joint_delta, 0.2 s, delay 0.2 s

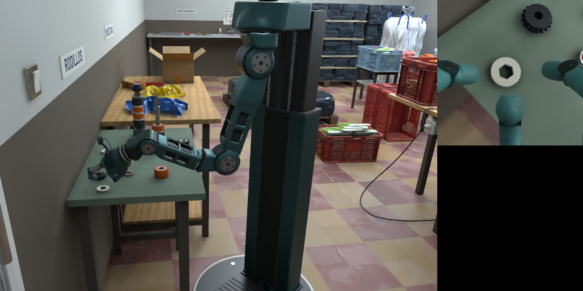R joints 32 9 106 -18 -55 155, 432 -350 60, -2 -64 -77, -94 28 -21, 58, tips 0 -44 145, 40 23 153, 19 -11 99. Torso joints 599. Base. Camera 1015 725 636, -68 -64 -36, -69 73 2

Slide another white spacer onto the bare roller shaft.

R520501408499592513501t500500500i499500500m500501501 B500500500
